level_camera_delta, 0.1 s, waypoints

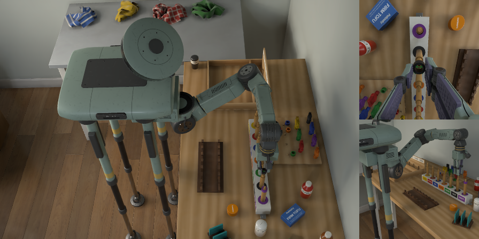R 244 1487 942, 0 100 0, -100 0 3, 22. Base. Camera 1680, -5 77 63, 100 7 0

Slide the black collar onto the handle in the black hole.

R500506502500500500490 B500500500
